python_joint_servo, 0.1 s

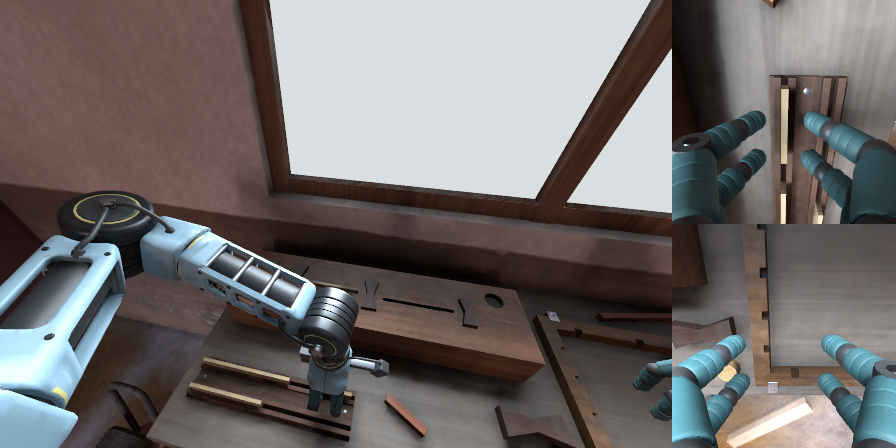R joints 112 99 -108 115 -91 95 -74, 359 -451 159, 0 1 -100, 1 -100 -1, 60, tips 19 -38 131, 19 38 131, -19 38 131, -19 -38 131. L joints 93 31 -111 127 -100 73 -83, 311 63 57, 0 0 -100, -100 0 0, 30, tips 19 23 130, 19 -22 131, -19 -24 131, -19 23 131. Torso joints 678. Base. Head 12 39. Camera 137 16 590, 76 16 -63, 21 -98 0
right.servo_j([1.960, 1.726, -1.881, 2.012, -1.589, 1.660, -1.285])
right.gripper.move(0.060)
right.move_thumb(0.019, -0.038, 0.131)
right.move_index(0.019, 0.038, 0.131)
right.move_middle(-0.019, 0.038, 0.131)
right.move_ring(-0.019, -0.038, 0.131)
left.servo_j([1.629, 0.541, -1.935, 2.224, -1.738, 1.278, -1.443])
left.gripper.move(0.030)
left.move_thumb(0.019, 0.023, 0.130)
left.move_index(0.019, -0.022, 0.131)
left.move_middle(-0.019, -0.024, 0.131)
left.move_ring(-0.019, 0.023, 0.131)
torso.move(0.678)
base.move(0.000, 0.000, 0.000)
head.move(0.209, 0.677)

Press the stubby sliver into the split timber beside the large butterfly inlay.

right.move_middle(-0.019, 0.039, 0.130)
left.servo_j([1.598, 0.531, -1.964, 2.204, -1.786, 1.254, -1.438])
left.gripper.move(0.022)
left.move_thumb(0.019, 0.020, 0.130)
left.move_index(0.019, -0.017, 0.131)
left.move_middle(-0.019, -0.020, 0.131)
left.move_ring(-0.019, 0.019, 0.131)
